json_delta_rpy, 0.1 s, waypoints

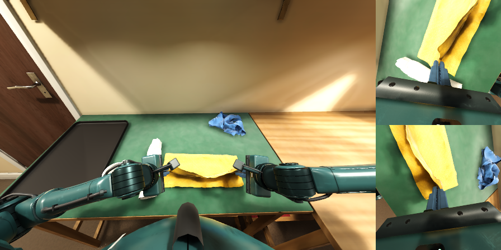R 368 -190 869, 56 18 -81, 83 -12 54, 2. L 372 83 868, 56 -23 -79, -83 -15 -54, 2. Base. Head 0 40. Camera 114 0 1310, 77 0 -64, 0 -100 0

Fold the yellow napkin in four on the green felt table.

{"right": {"position": {"x": -10.0, "y": 0.0, "z": -18.0}, "rotation": {"roll": 0.3, "pitch": -1.7, "yaw": -0.2}, "grip": 0.00}, "left": {"position": {"x": -10.0, "y": 0.0, "z": -20.0}, "rotation": {"roll": 0.0, "pitch": 0.5, "yaw": -0.2}, "grip": 0.01}, "base": {"forward": -0.4, "left": -0.2, "turn_left": 0.0}, "head": {"pan": 0.0, "tilt": 0.4}}
